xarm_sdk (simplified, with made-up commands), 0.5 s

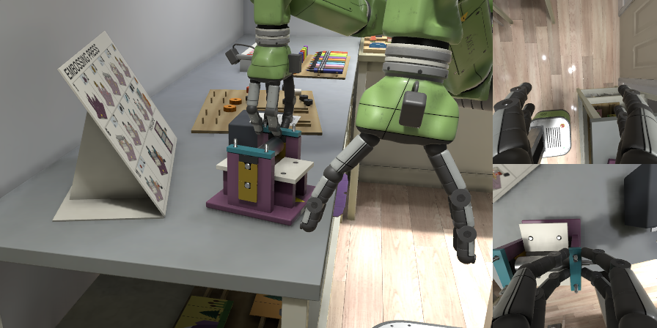R 440 175 924, -1 0 -100, -23 -97 0, 14, tips 18 -14 146, 18 16 147, -18 16 148, -18 -14 147. L 246 629 969, 8 23 -97, 99 -7 7, 126, tips 18 74 147, 18 -74 147, -18 -74 147, -18 74 147. Base. Camera 276 1134 1229, 20 -91 -36, -98 -22 0
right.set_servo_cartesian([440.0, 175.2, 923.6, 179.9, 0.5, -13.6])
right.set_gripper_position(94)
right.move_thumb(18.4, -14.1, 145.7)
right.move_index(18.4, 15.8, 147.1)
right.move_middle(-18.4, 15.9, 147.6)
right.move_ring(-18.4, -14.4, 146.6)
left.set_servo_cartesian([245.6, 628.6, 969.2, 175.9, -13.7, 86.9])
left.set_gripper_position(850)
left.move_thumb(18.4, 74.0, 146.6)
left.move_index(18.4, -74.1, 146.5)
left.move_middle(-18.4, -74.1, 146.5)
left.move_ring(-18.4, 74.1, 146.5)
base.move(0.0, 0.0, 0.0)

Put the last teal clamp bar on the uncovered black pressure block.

right.set_servo_cartesian([439.8, 175.1, 923.7, 179.9, 0.4, -13.6])
right.set_gripper_position(98)
right.move_thumb(18.4, -14.6, 145.0)
right.move_index(18.4, 17.1, 147.2)
right.move_middle(-18.4, 17.0, 147.6)
right.move_ring(-18.4, -15.4, 146.6)
left.set_servo_cartesian([245.4, 628.7, 969.2, 175.9, -13.7, 86.9])
base.move(-0.1, 0.1, 0.0)
